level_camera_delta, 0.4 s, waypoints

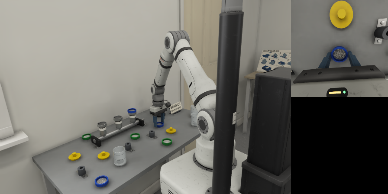R 52 564 1217, 0 100 0, -72 0 -70, 54. Base. Camera 585, -2 30 95, 100 6 0

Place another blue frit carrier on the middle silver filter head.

R499495499500500500489 B500500500
